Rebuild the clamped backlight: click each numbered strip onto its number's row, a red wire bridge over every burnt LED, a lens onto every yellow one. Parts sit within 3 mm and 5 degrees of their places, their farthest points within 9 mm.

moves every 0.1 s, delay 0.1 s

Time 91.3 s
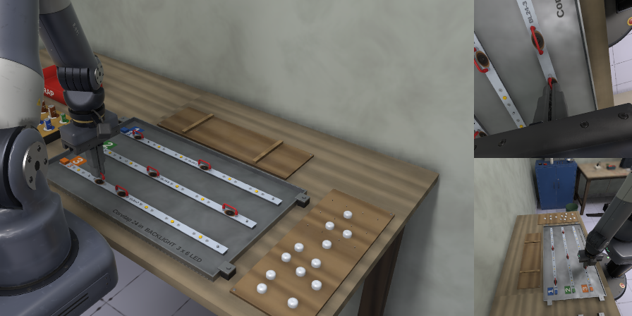C533 R426655469500600500438500421001e422517438

R500502499
R500503499
R500504499
R501506499
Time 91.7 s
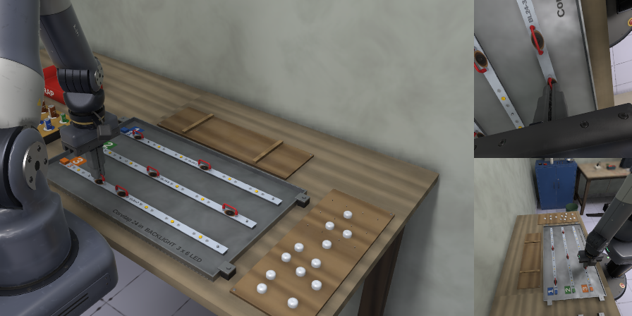C533 R426656469500600500439500421001e422517439

R501507499
R500505499
hold
R500502499
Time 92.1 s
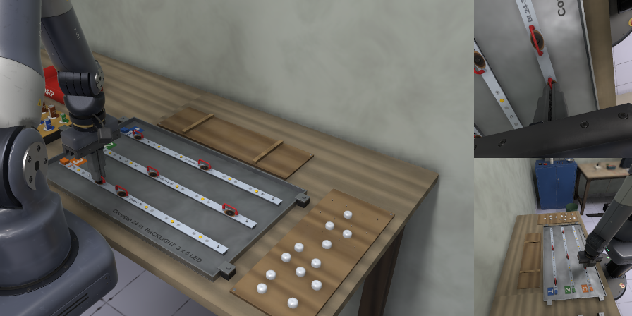C533 R426657469500600500439500421001e423518441

R500499499
hold
hold
R500499499500500500522
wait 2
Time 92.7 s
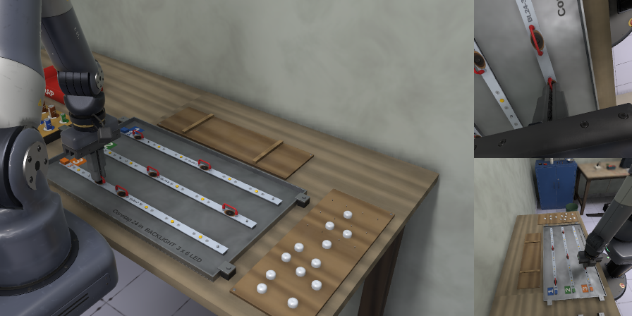C533 R426657469500600500439500421008e423518441

hold
hold
hold
R501498499
R501495499
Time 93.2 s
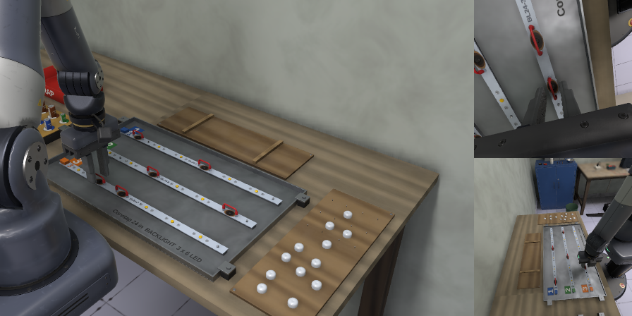C533 R426657469500600500439500421023e423518441

R503491499
R512490497
R524491494
R538494491
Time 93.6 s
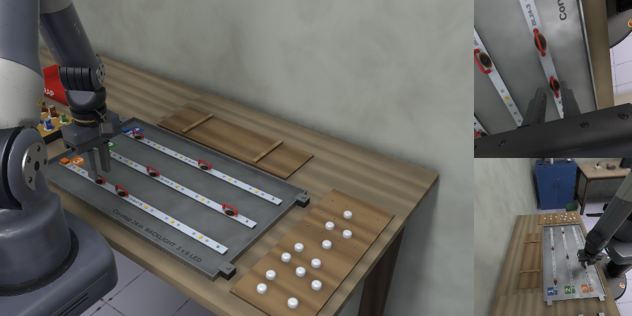C533 R428654469500600500439500421023e424516437

R548497489
R553499489
R553499488
R553500488
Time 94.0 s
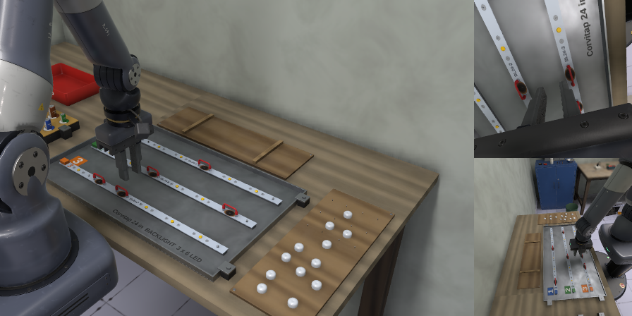C533 R444652465499600500439500421023e434516433

R553500488
R553500489
R552499488500500499500
R553500488
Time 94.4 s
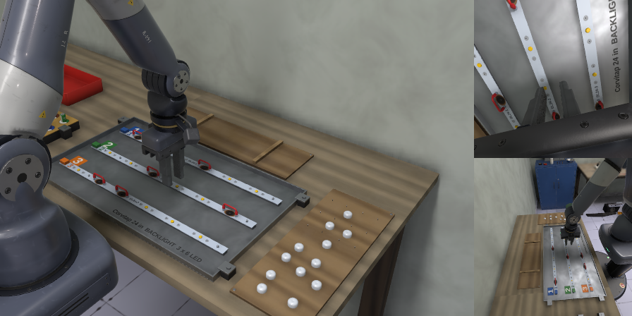C533 R470652459499600500439499421023e447517429

R553500488
R553500489
R553499489
R552500488
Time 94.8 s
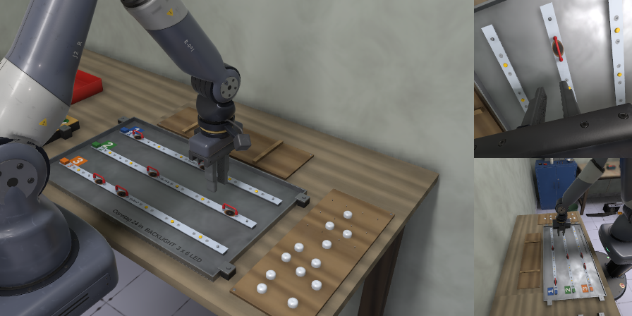C533 R493652454499600500439500421023e459521426

R552500488
R552499489500500499500
R552499489
R552499489
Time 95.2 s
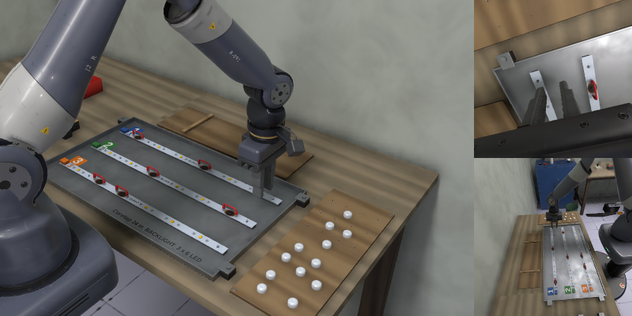C533 R513652450499600500439500421023e470527422

R551499489
R552499488500500499500
R550500488
R545503490
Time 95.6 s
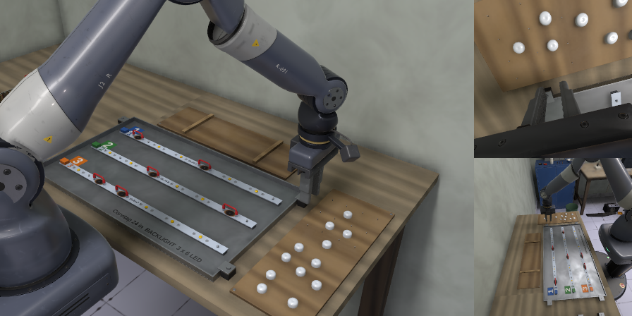C533 R539652444499600500439500421023e481536419

R535507492
R521509495
R511509497
R503505500
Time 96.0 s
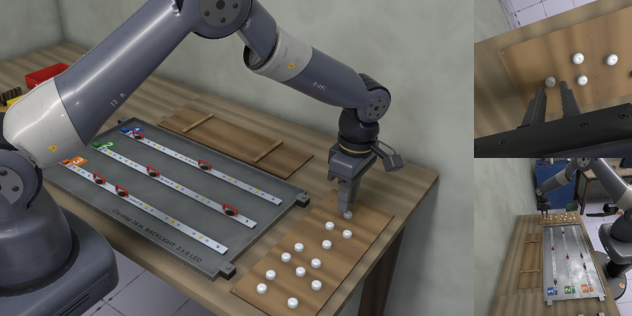C533 R554655440500600500439500421023e490546417

R500501500
hold
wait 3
R498499500
hold
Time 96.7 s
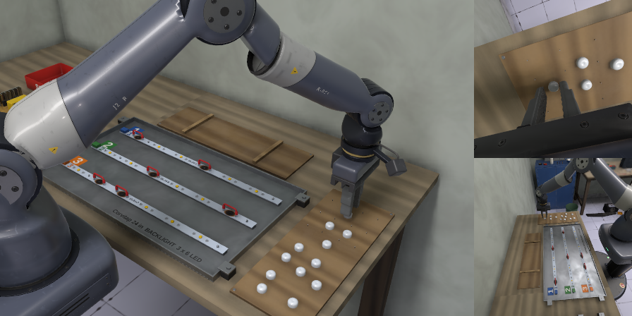C533 R555657440500600500439500421023e490547417

hold
hold
R499503500
R499506500
R499507500
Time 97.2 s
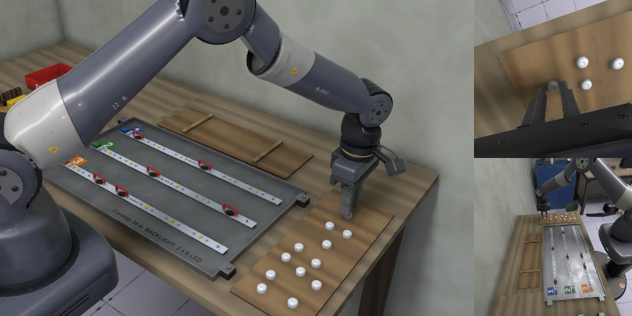C533 R555657440500600500439500421023e490548418

R499506499
R499504499
R499502499
hold
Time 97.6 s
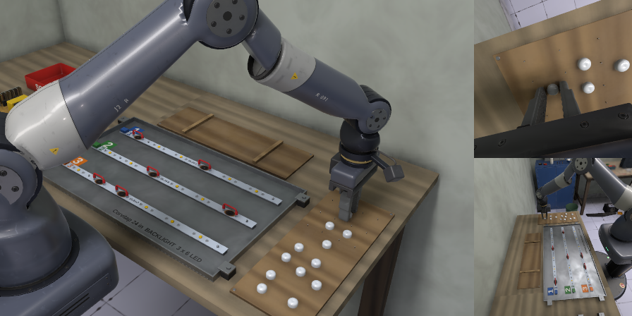C533 R555660440500600500439500421023e491549418

hold
R499499500500500500476
hold
hold
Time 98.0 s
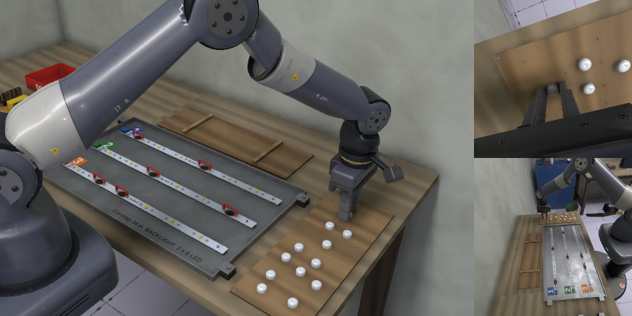C533 R555660440500600500439500421023e491549418

hold
hold
R499495499
R498490500
R493483502
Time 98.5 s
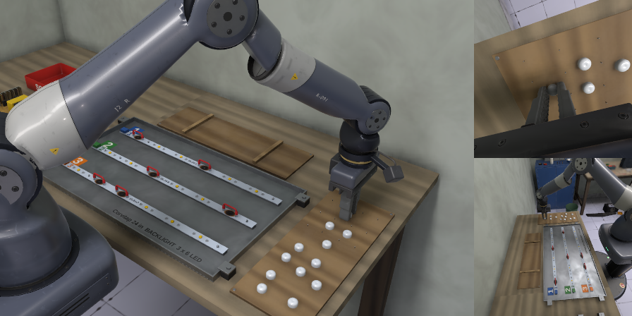C533 R555660440500600500439500421016e491549418

R484480506
R469483513
R455490518
R449496520
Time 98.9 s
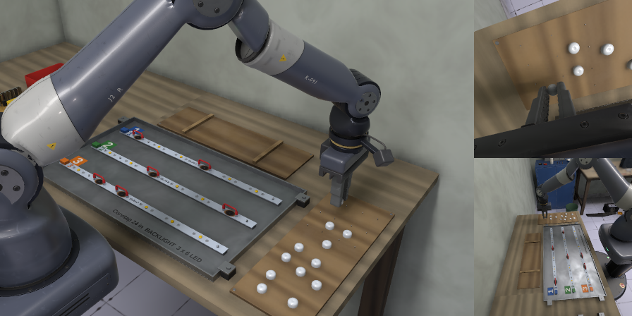C533 R548653444500600500439500421016e485541419

R447499521
R448500521
R450500521
R457505517
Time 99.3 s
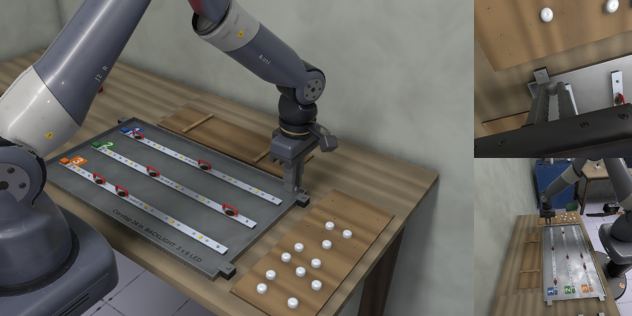C533 R528652452500600500439500421016e474531424

R466510513
R481512507
R491511503
R497507501
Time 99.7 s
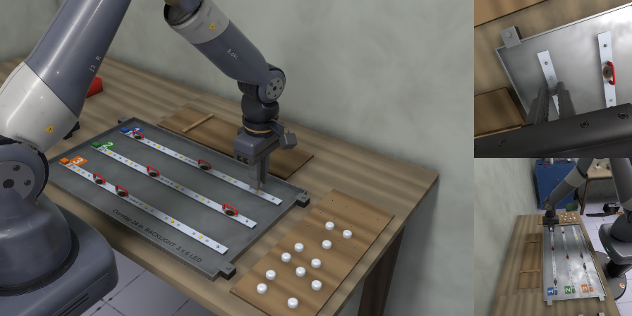C533 R511656459500600500439500421016e468529429

hold
hold
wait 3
R501499498
hold
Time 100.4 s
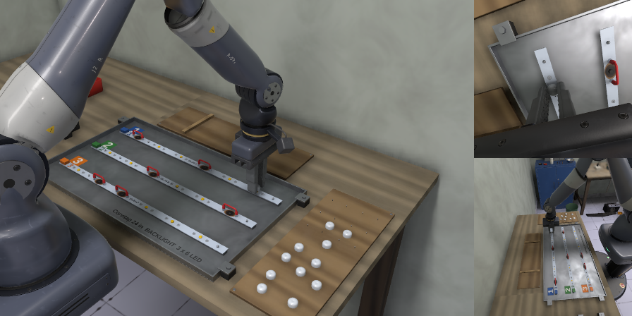C533 R510657460500600500439500421016e469530430

hold
hold
R499501500
R499503501
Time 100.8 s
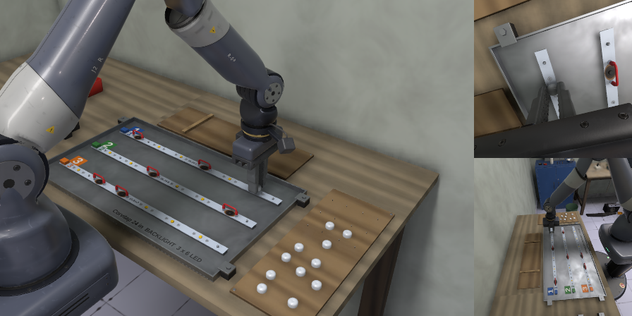C533 R511657459500600500439500421016e469530429

R499505500
R500505499
R500505499
R500506499
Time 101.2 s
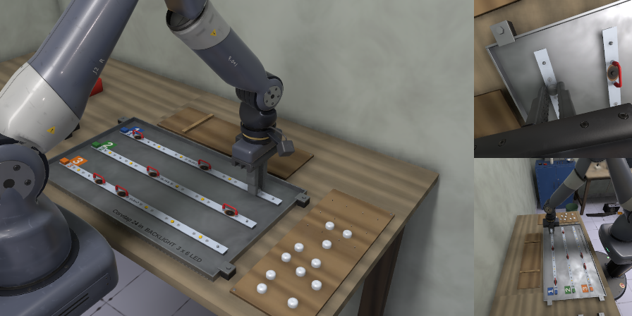C533 R510659460500600500439500421016e470531430

R500507499
hold
R500503499
R500500499
hold
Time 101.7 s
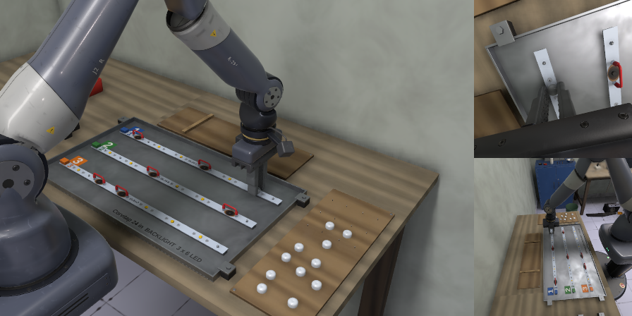C533 R510659460500600500439500421016e470532430

R500499499
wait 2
R500499499500500500510
R500499499500500500508
hold
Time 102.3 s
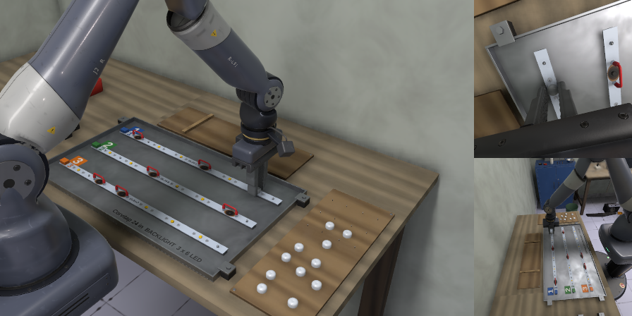C533 R511659460500600500439500421023e470532430

hold
R499497500
R499493500
R502488495
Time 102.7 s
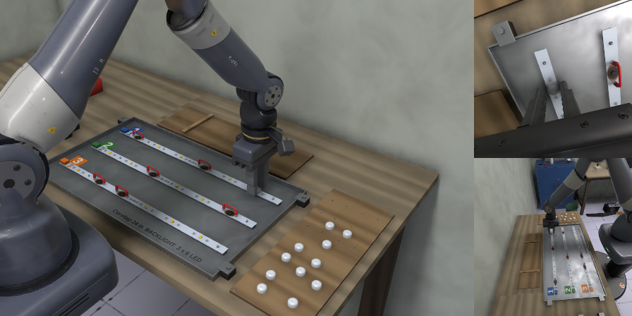C533 R510658460500600500439500421024e470531430

R508484488
R517485477
R527490465
R533496457
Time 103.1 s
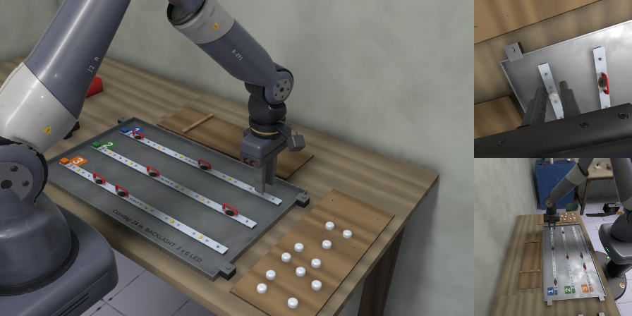C533 R516653453500600500439500421024e469528425

R533499455
R533500455
R534499455
R531501458
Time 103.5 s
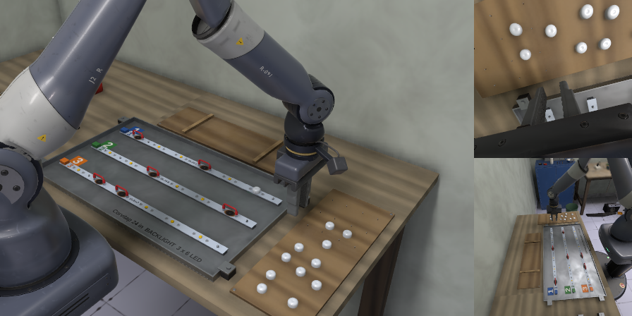C533 R529652436500600500439500421024e476530415

R526505465
R518508476499500499500
R509510487
R504508495
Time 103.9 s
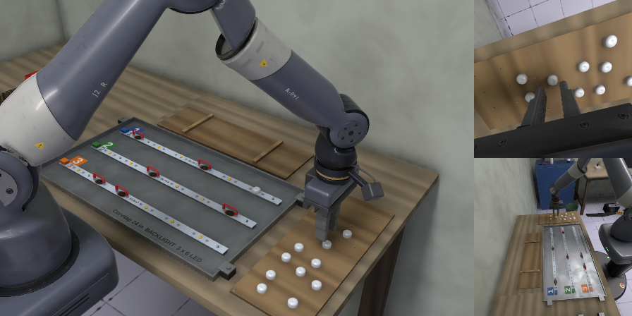C533 R541655420500600500439500421024e483534407

R501504498
hold
hold
hold
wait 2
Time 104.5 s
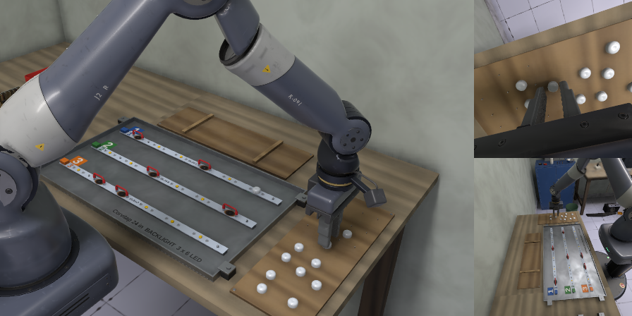C533 R541657419500600500439500421024e485535407

R498499501
hold
hold
hold
R500503499
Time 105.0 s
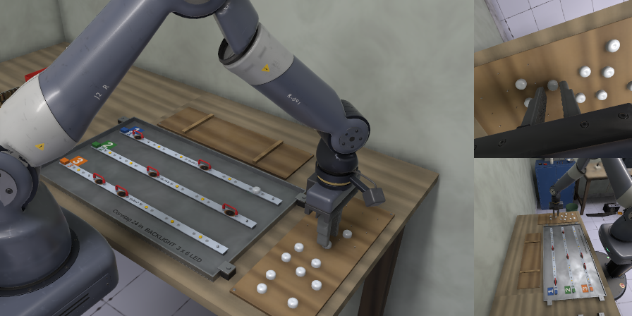C533 R541656419500600500439500421024e484535407

R500507499
R500508500
R499507500
R499505500
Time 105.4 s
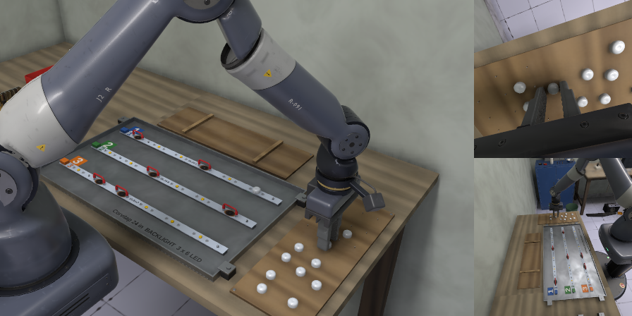C533 R541659419500600500439500421024e486537407

R499502499
hold
R499500500501500500476
hold
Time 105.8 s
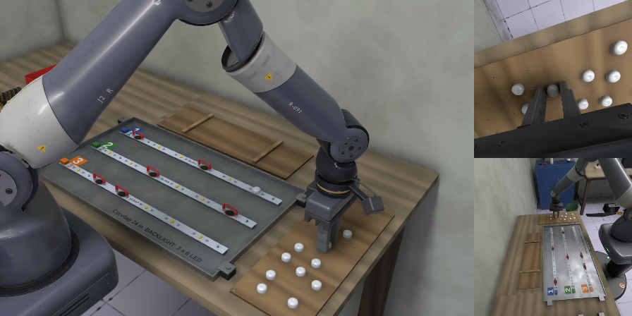C533 R541660419500600500439500421024e486537407

hold
hold
R500498499
R500495499
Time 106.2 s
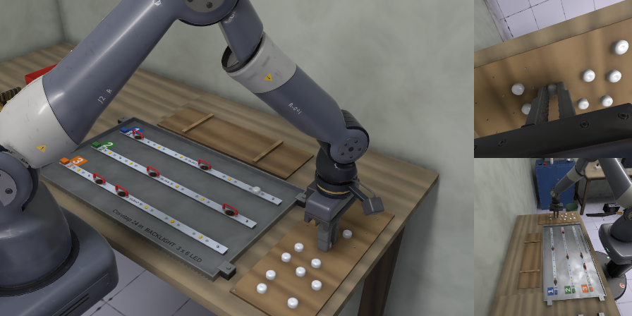C533 R541661419500600500439500421016e486537407

R498490501
R494483506
R488479512
R479483523
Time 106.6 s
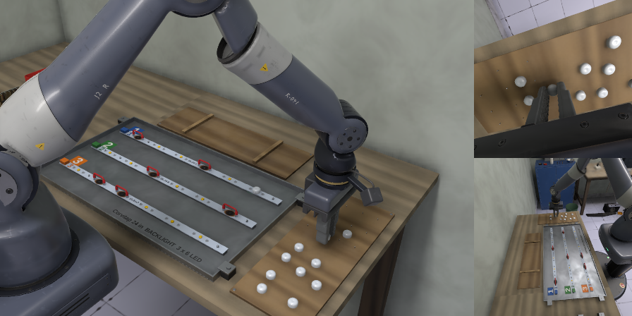C533 R540655421500600500439500421016e484535407

R470491533
R466497538
R465499538
R465499538
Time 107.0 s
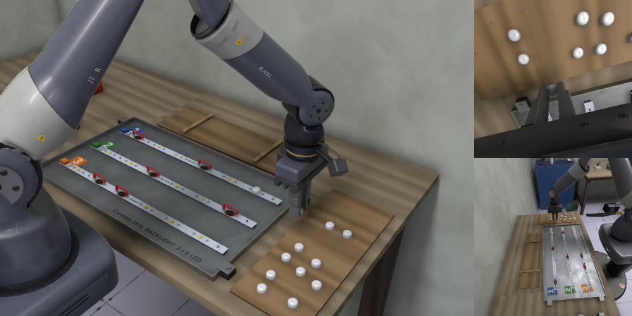C533 R527652435500600500439500421016e476529414

R465499538
R465500539
R466500538
R466500537
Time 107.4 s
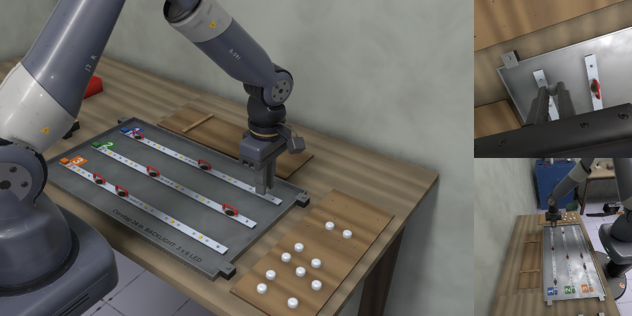C533 R512652453501600500439500421016e468526423

R466501537
R471505533
R477510526
R486512515
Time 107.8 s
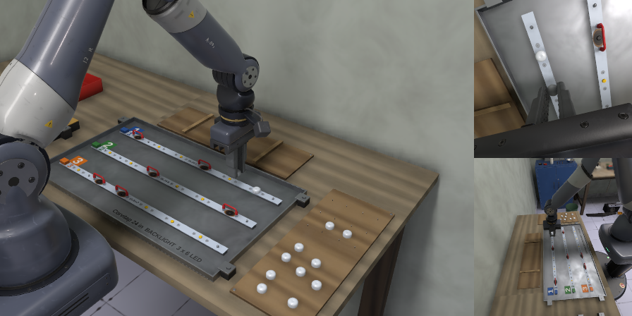C533 R500653467501600500439500421016e461526432

R494511506
R498506501
hold
R500499499
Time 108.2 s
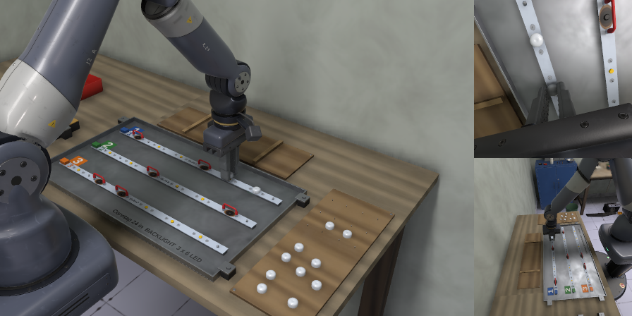C533 R496657471500600500439500421016e461529436

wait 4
R501500498
hold
hold
hold
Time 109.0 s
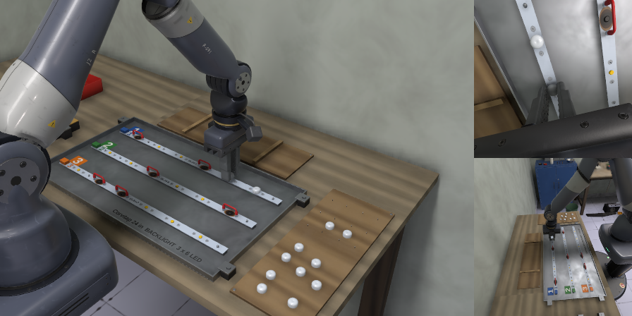C533 R497658471500600500439500421016e462529436

R499501500
R499502500
R499504500
R500505499
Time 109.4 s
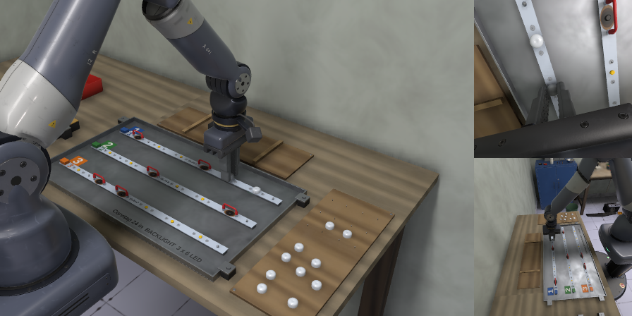C533 R496658471500600500439500421016e462529436

R500505499
R500505499
R500505499
hold
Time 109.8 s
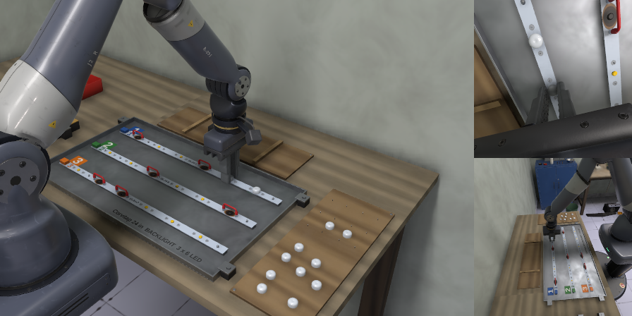C533 R496660471500600500439501421016e462530437

R500502499
R500499499
hold
R500498499
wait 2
R500498499500500500510
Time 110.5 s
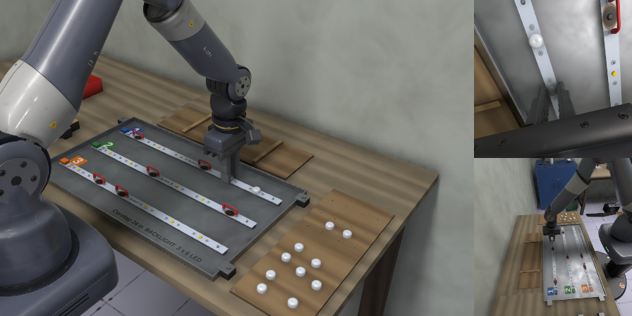C533 R496660471500600500439500421016e462530437

R500498499500500500508
hold
hold
R499498499
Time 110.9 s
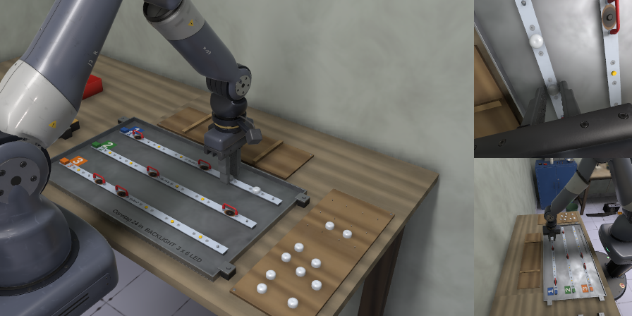C533 R496659471500600500439500421024e462530437

R499494499
R502488495
R507483487
R514484476
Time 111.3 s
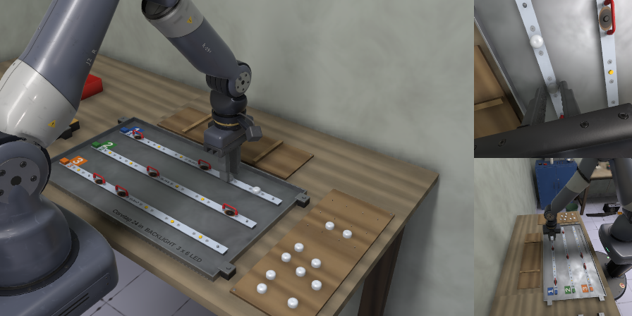C533 R496657471500600500439500421024e461528435

R522491463
R527496454
R529499452
R529499451
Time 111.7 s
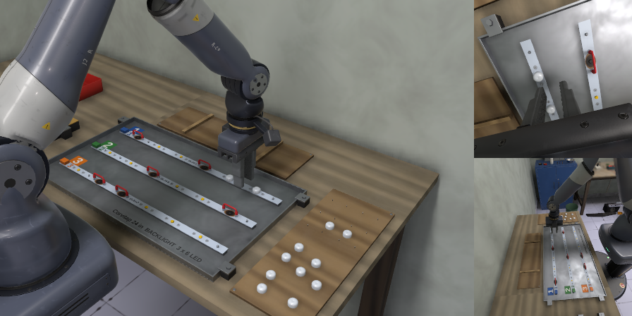C533 R505652456500600501439500421024e464525426

R528499452
R528499452
R528500452
R526502456
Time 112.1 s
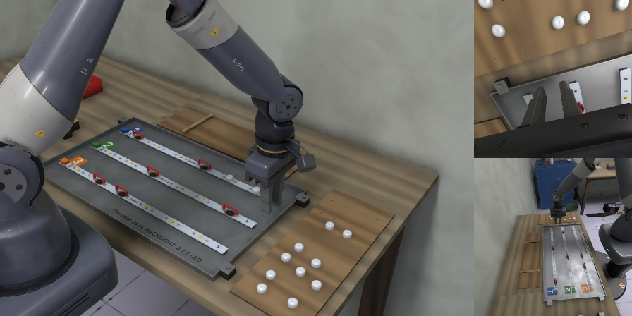C533 R518652435500600501439500421024e471525414

R522505463
R515508474
R508510486
R503508495
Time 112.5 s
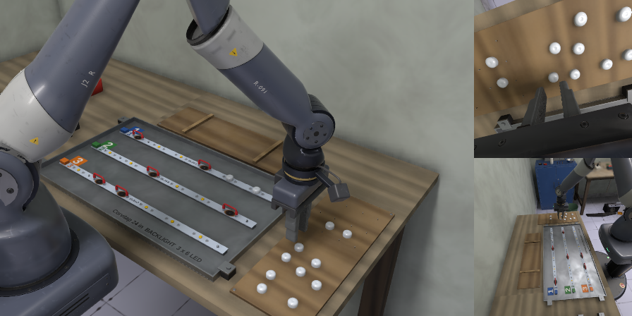C533 R527654419500600501439500421024e477528406

R501504498
hold
hold
hold
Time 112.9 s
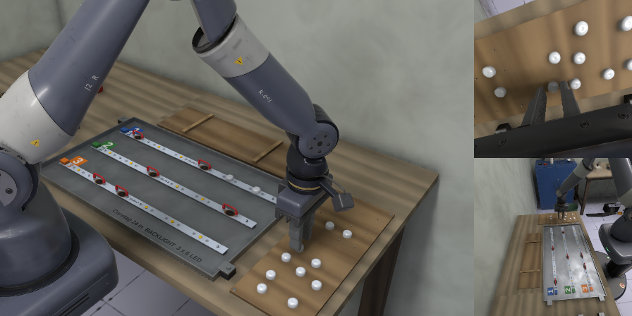C533 R528657417500600500439500421024e479529406

hold
R499499500
R499499501
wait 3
R499503500
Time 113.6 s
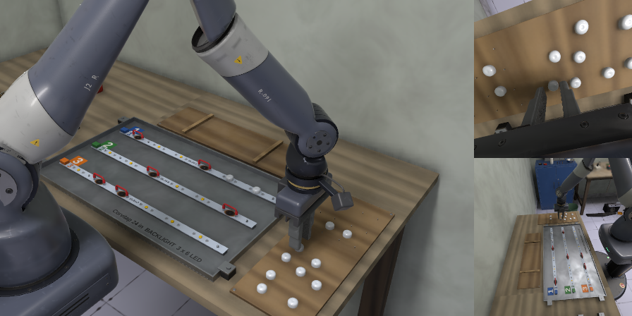C533 R528657417500600500439500421024e479529406

R499506500
R499508499
R500507499
R500505500
